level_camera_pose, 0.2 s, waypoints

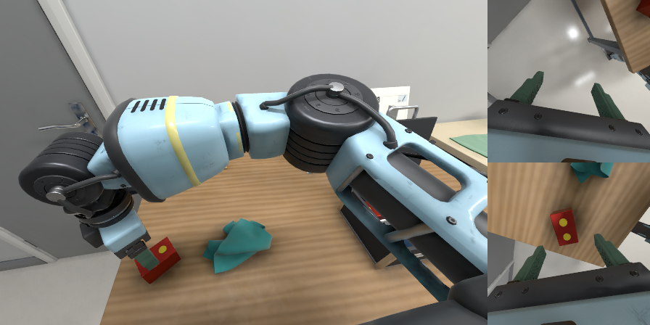R -206 354 156, 0 100 0, 70 0 -72, 85. L -468 303 115, 0 100 0, 78 0 -62, 85. Base. Head -11 41. Camera 481, 0 66 76, 100 0 0
R449588289500600500570500428085 L383576279500600500578500438085 B500500500 E500500

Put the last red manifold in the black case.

R449591290500600500570500428085 L383576279500600500579500438085 B500500501 E501500
